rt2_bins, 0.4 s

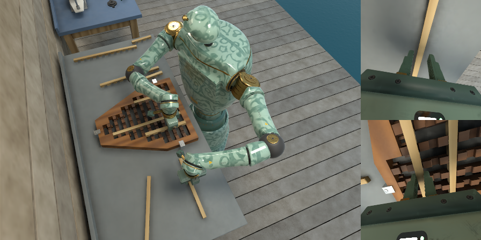R 409 82 59, 3 -1 -100, -34 -94 0, 15. L 511 350 54, 0 -1 -100, -94 34 0, 32. Base. Camera 757 544 1080, -35 -38 -86, -75 66 1

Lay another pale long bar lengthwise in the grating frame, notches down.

0 127 129 122 127 125 128 255 128 128 116 128 128 128 180 128 128 128
